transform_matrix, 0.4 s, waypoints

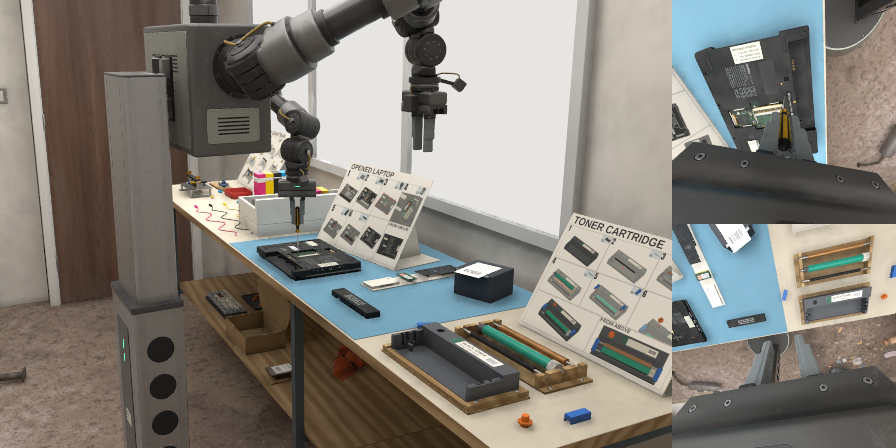R 449 -291 1242, 0 0 -100, -1 -100 0, 30. L 412 283 953, 0 0 -100, -90 43 0, 14. Base. Camera -498 -1609 1457, 47 85 -24, 88 -48 0
right matrix: 1.000 -0.005 0.002 0.449 -0.005 -1.000 -0.001 -0.291 0.002 0.001 -1.000 1.242; gripper: 0.030
left matrix: -0.435 -0.901 0.001 0.412 -0.901 0.435 0.001 0.283 -0.001 -0.001 -1.000 0.953; gripper: 0.014
base: 0.000 0.000 0.000

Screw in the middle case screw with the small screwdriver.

right matrix: 1.000 -0.005 0.001 0.449 -0.005 -1.000 -0.001 -0.291 0.001 0.001 -1.000 1.242
left matrix: -0.442 -0.897 0.001 0.412 -0.897 0.442 0.001 0.284 -0.001 -0.001 -1.000 0.954; gripper: 0.000
